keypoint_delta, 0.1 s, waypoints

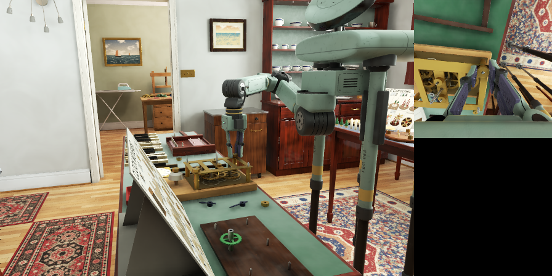R 100 308 1131, 1 100 0, 92 -1 39, 23. Base. Camera 415, 0 22 98, 100 2 0

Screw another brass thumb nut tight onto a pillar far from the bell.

R500498499509500523489501478 B500501500
